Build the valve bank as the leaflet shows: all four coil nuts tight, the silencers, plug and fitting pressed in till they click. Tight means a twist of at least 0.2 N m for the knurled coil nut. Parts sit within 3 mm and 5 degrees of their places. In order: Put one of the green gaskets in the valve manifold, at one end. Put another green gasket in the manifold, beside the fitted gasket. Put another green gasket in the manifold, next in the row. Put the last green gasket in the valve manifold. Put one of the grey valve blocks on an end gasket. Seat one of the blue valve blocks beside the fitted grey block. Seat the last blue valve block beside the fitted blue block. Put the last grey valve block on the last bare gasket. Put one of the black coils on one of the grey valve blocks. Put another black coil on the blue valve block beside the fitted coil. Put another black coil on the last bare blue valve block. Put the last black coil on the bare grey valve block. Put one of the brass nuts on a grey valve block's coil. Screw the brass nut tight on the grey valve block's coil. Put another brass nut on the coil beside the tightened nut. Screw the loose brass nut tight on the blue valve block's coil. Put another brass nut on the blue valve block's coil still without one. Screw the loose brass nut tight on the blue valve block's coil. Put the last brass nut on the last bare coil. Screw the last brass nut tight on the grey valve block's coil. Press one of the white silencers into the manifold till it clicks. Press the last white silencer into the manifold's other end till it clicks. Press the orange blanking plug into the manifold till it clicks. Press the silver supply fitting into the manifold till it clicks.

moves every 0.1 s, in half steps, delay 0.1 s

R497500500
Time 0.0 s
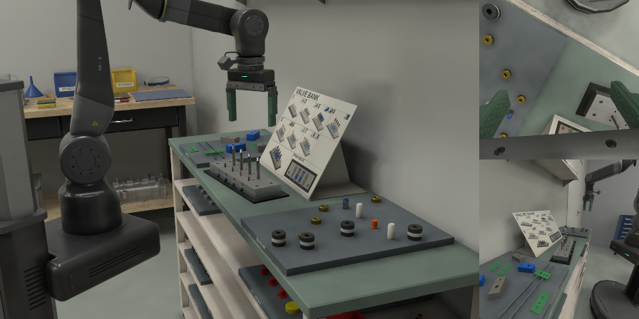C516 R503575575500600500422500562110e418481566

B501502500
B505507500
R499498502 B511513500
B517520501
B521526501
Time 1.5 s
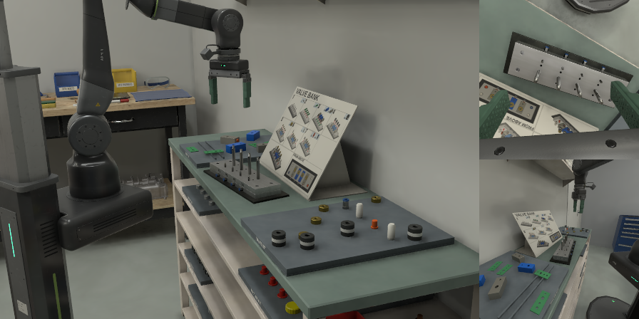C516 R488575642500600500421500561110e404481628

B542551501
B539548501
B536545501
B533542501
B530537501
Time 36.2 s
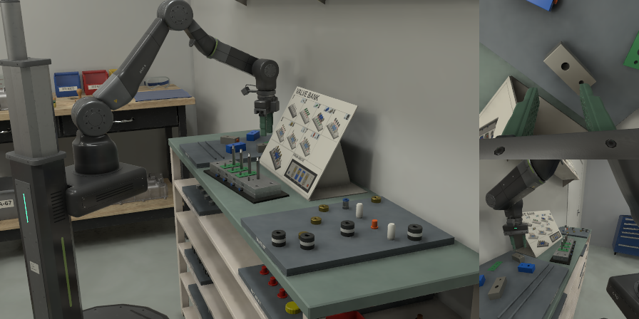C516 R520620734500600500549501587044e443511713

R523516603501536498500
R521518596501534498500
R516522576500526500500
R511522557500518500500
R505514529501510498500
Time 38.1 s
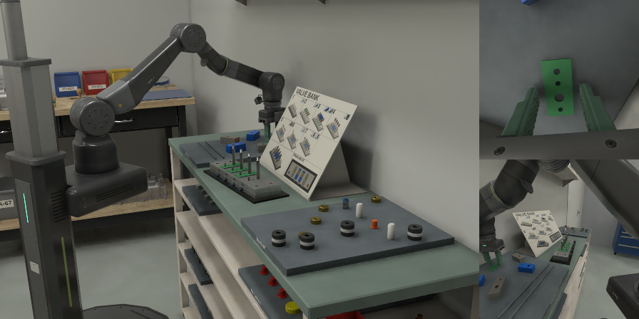C516 R526636761500600500574500567044e451531731

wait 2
R498498499500500500460
R498496499500500500460
R497496500500500500460
R497498500
hold
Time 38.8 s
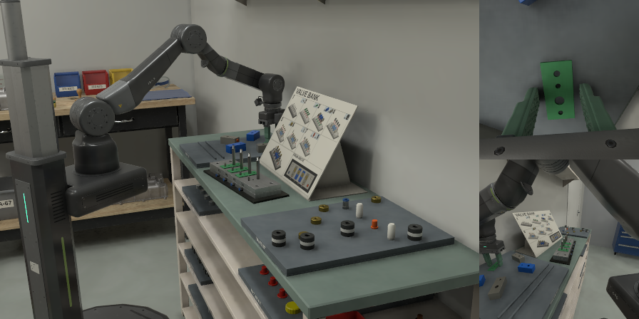C516 R526636761500600500574500567034e451531732

R498498499500500500490
R495494496500500500490
R491470485501496498490
R485446470501490498500
R474438446500482500500
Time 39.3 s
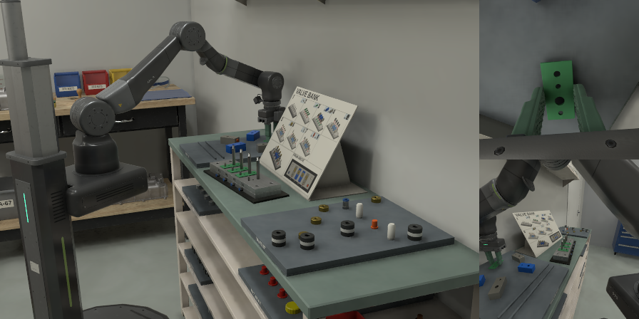C516 R526632759501600500572500569031e450529730

R467444425499476502500
R462450413500472500500
R460456409500468500500
R462460406499468502500
R466464404499468502500
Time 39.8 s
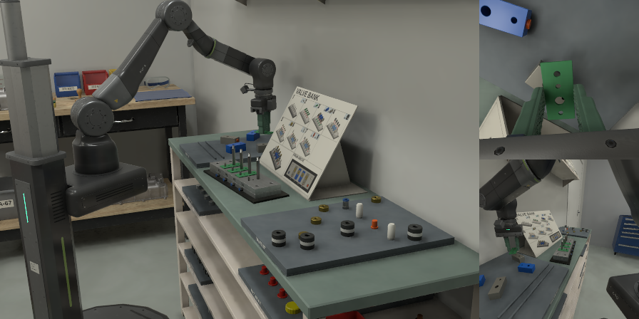C516 R516618737501600501552499585031e441511717

R469468401499468502500
R473474399500468500500
R478480396498468499500
R482486394497468500500
R487490395499468502500
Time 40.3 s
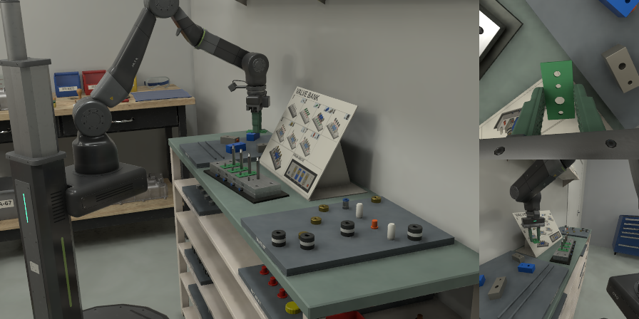C516 R510611708501600500523500597031e434500702

R491496393500470500500
R493498393498470499500
R492498394498468499500
R492498394500468500500
R493498393499470502500
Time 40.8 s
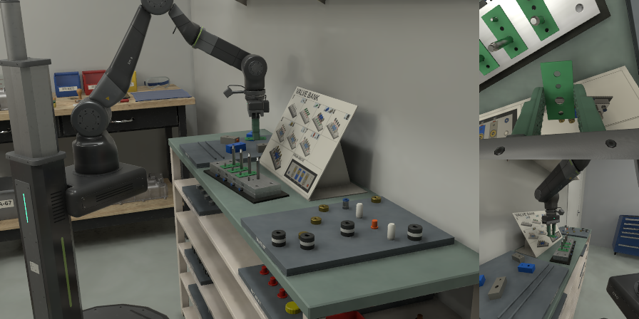C516 R508611679500600501493499600031e433497688

R493498393497470500500
R493498393498468499500
R494498395500470500500
R493502403500472500500
R494510421498476499500
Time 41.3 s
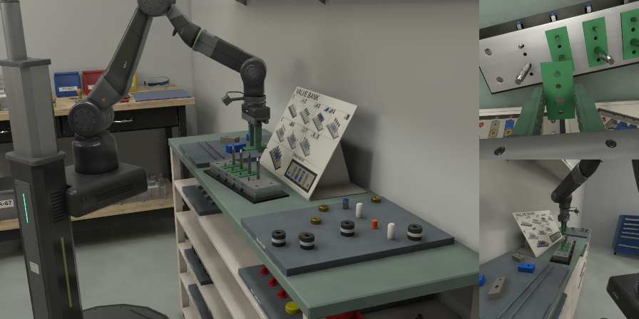C516 R506611649500600501464499593031e435498675

R496514443498482499500
R498510470
hold
hold
hold
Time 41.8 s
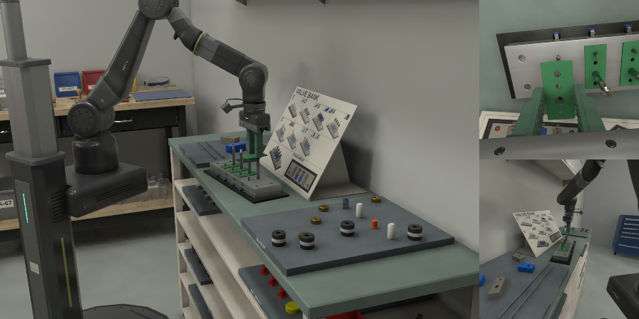C516 R506613638500600500455500589031e437500669

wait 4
R499498502
hold
hold
R499502502500498500500
R499506502
R499510502
R497514500
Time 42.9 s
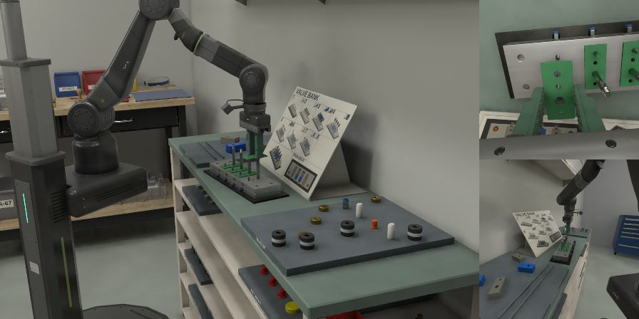C516 R506614639500600500454500589031e437501669

R497518500
R497516500
R499510502
hold
hold
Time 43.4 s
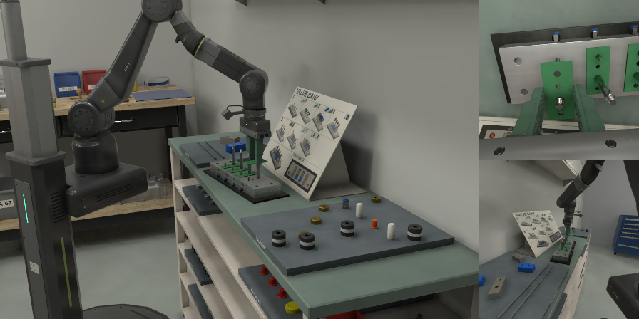C516 R506618639500600500454500589031e439502668

hold
R497516500
R497534500
R499542502
R499542502
R499532502
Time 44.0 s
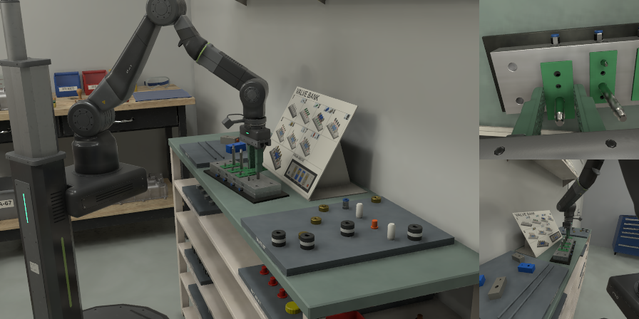C516 R506626639500600500454500589031e442505668

R499522502
R497516500
R499514502
R499508502
hold
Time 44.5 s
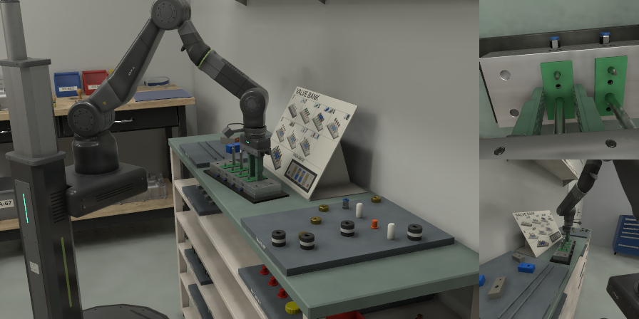C516 R506632639500600500454500589031e446508667

hold
R499500502500500500513
hold
hold
hold
R497482500
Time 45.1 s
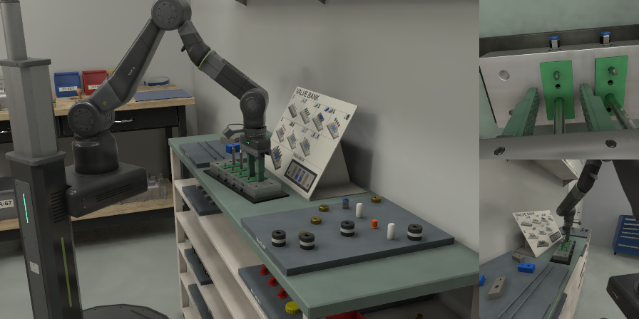C516 R506632639500600500454500589044e446508667

R497450500
R497424500
R497412500
R495416519500490500500
R491430549500476500500
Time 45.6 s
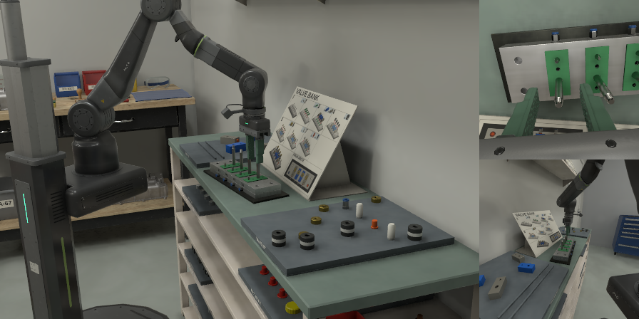C516 R506615639500600500453500588044e439502669

R486456578500466500500
R482486596500458500500
R480506602502452501500
R482512603502452501500
R482512603500452500500
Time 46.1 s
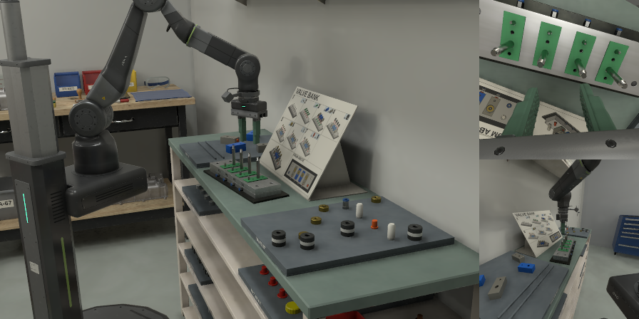C516 R502609663500600500424500564044e430495679

R479512603500452500500
R479512603500452500500
R479512603501452498500
R481510605501454498500
R479510603502454501500
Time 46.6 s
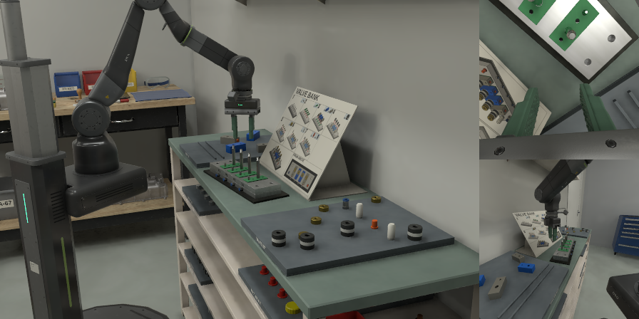C516 R497612692500600500403500523044e426494692

R480512602502452501500
R482512603500452500500
R479512603501452498500
R479510603503452500500
R480510602502452501500
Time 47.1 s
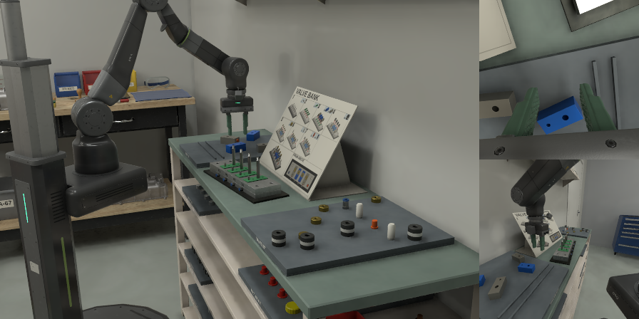C516 R492616721500600500403500477044e425495705

R480512602500454500500
R480512602500454500500
R480510602501452498500
R482512600503452500500
R481512598502454501500
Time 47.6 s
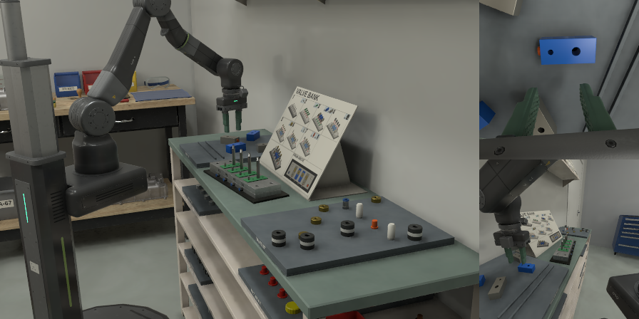C516 R487620750500600499423500436044e424499719

R484516584500462500500
R486520566501470498500
R489516540503480500500
R496508515
hold
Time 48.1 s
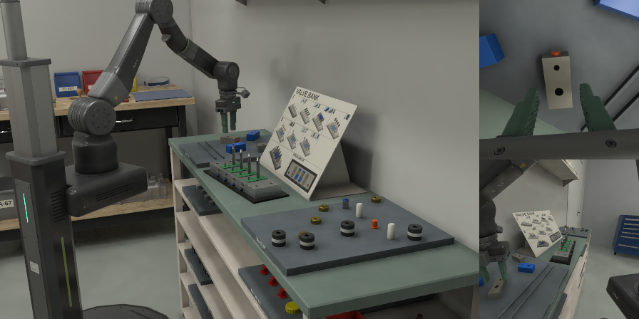C516 R484624768500600500445500416044e424505731

hold
hold
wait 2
R497498498
hold
hold
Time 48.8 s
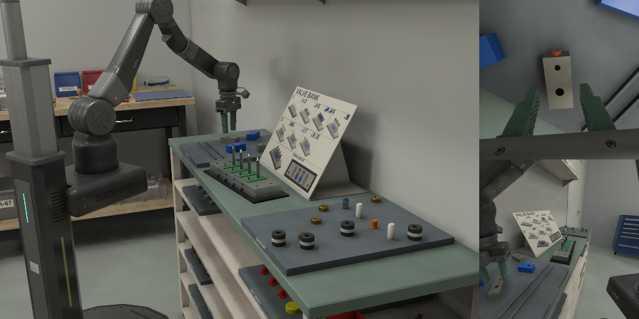C516 R484624768500600500445500416044e424505731

hold
R501518498
R501538498
R498544499
R498536499
R498520499
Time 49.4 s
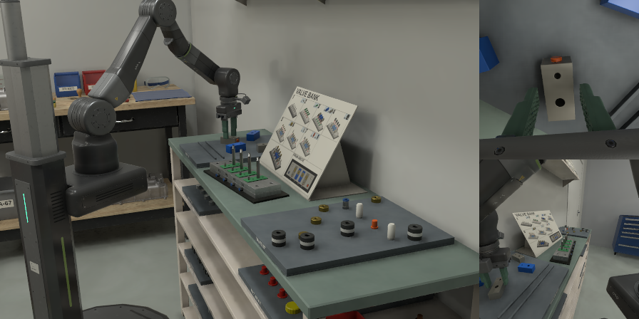C516 R484631768500600500445500416044e426508733

R498504499
hold
hold
R498498499500500500460
R498498499500500500460
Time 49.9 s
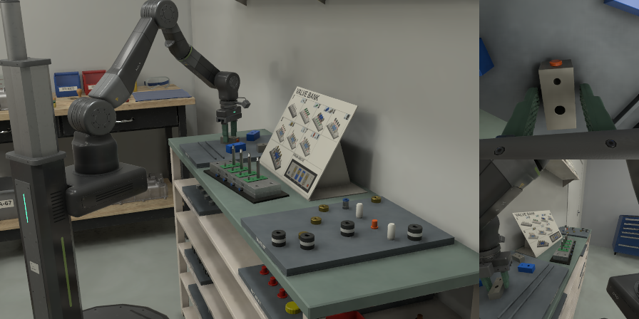C516 R484634768500600500445500416044e427510734

R498498499500500500460
R498498499500500500462
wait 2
R498494496500502500500
R499472482500510500500
R500448462500524500500
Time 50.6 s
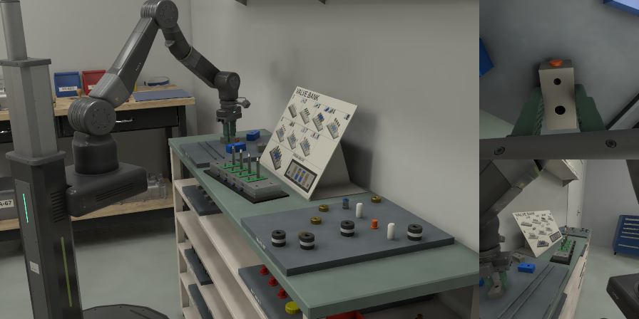C516 R484633767500600500445500417031e427509734

R499448430500544500500
R501460406500558500500
R501468396500566500500
R501472393497570500500
R502474392497570500500
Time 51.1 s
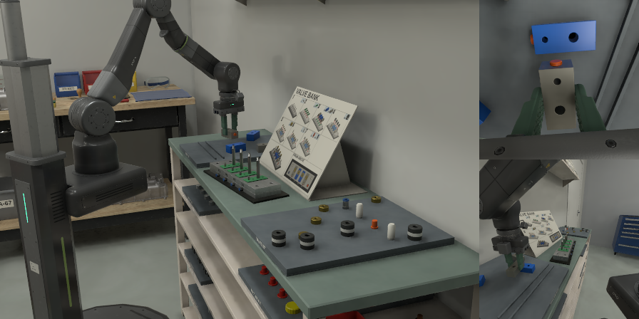C516 R485622747500600501414501449031e423499719

R502474392500568500500
R502472392500570500500
R502472392498570499500
R502474392497568500500
R501474393499568502500
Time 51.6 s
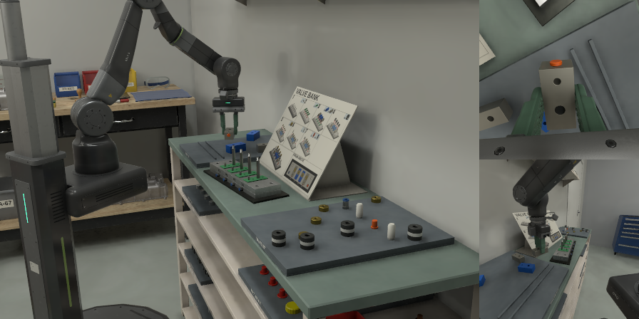C516 R486615717500600501401500514031e420492703

R501474393500570500500
R502474392498570499500
R502476394497568500500
R502484402499564502500
R501502422500550500500
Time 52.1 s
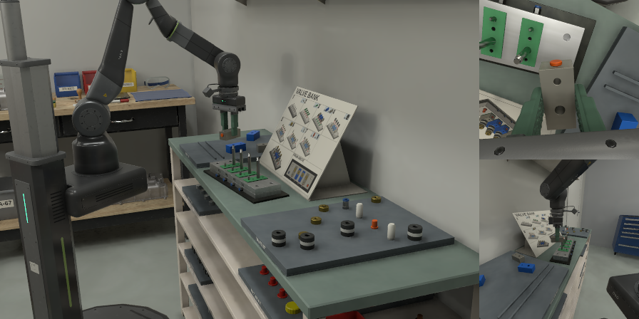C516 R486608687500600500431500573031e417489690

R500518446498534499500
R500516474497518500500
hold
hold
R497498500
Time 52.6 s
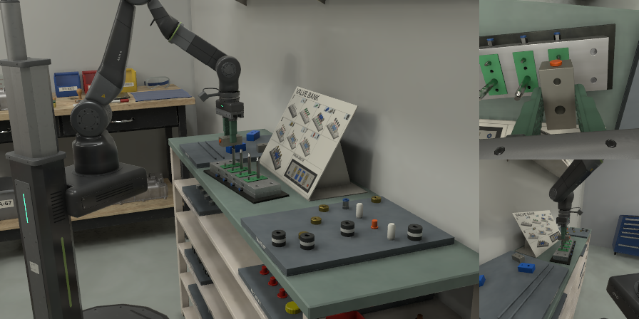C516 R487611675500600500455500589031e419489685

hold
hold
R499502502
R499506502
R499510502
R497514500
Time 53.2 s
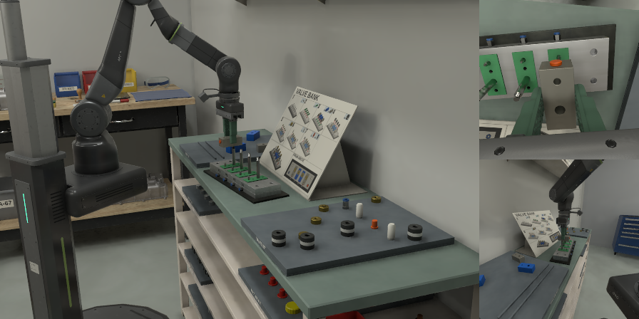C516 R487612675500600500454500589031e420490685

R497516500
R497514500
R497508500
hold
hold
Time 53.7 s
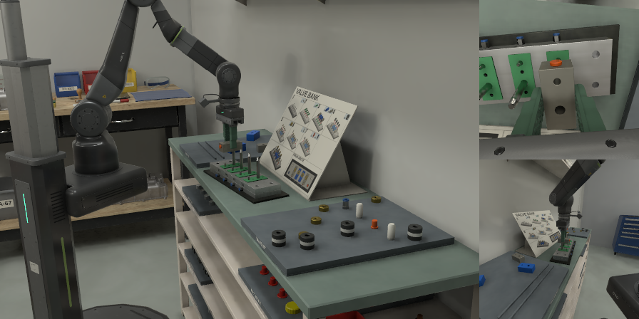C516 R487616675500600500454500589031e423491685

hold
hold
R498516499
R498534499
R498540499
R497536500
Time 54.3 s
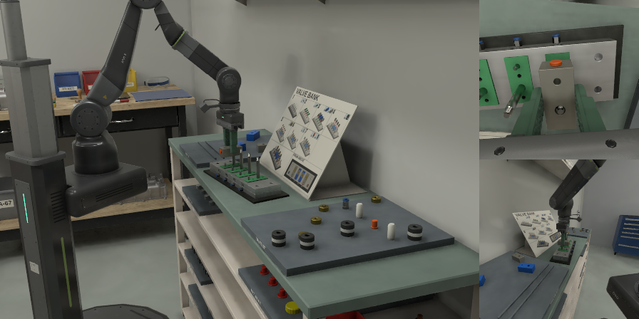C516 R487621675499600500454500589031e425493686

R497528500
R500520500
R498514499
R498512499
R498508499
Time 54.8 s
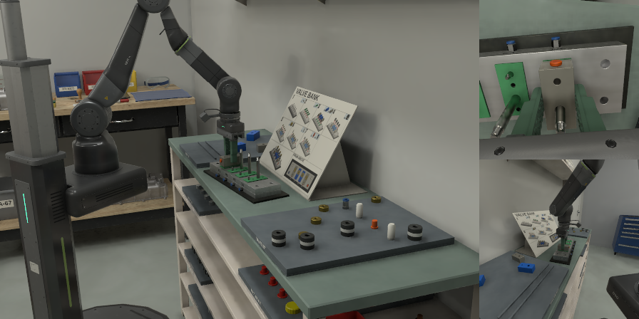C516 R487628675500600500454500589031e431496686

hold
hold
R497500500500500500513
hold
hold
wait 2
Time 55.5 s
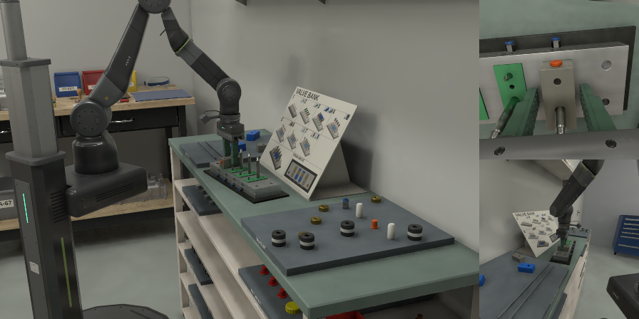C516 R487629675500600500454500589044e432496686

hold
R499482502
R500452500
R499428504500504500500
R499416514500510500500
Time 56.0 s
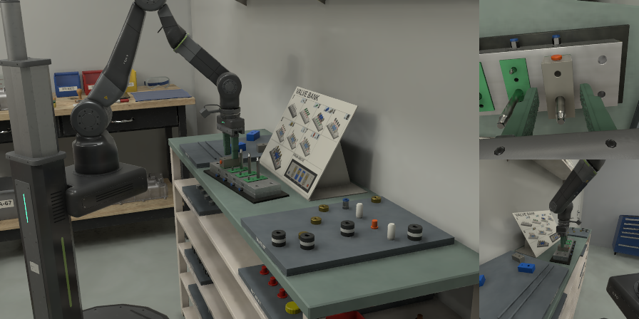C516 R487622675500600500455500589044e428494686

R504430539500524500500
R512460571500546500500
R516486595500560500500
R519504602500564500500
R517512601500566500500
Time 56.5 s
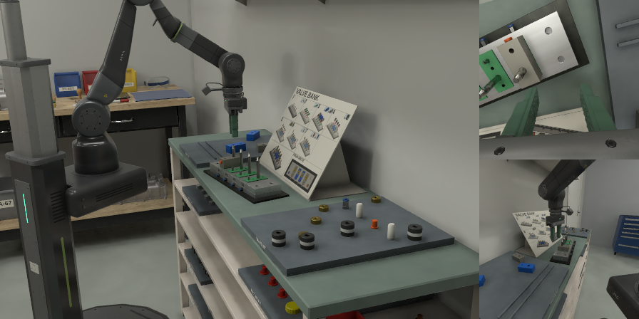C516 R490610692500600500491500600044e420490691

R517512601500566500500
R517512603501566498500
R516514602501566498500
R517512601501566498500
R517512601501566498500
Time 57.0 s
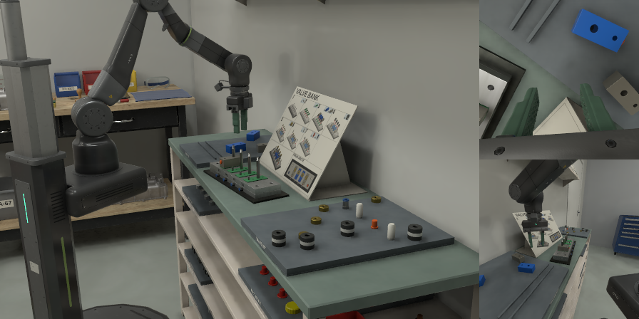C516 R496613721500600499552501585044e425495704

R517512601501566498500
R517512601503566500500
R517512601503566500500
R517512601500568500500
R517512601500568500500
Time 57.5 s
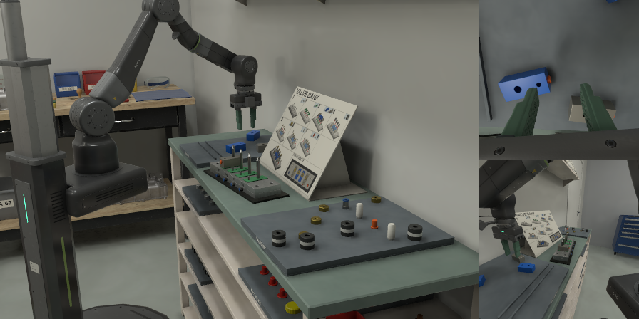C516 R501617749500600500593501537044e431504719

R517512601501566498500
R517512598501564498500
R517512595501562498500
R514516582501554498500
R509520563501542498500
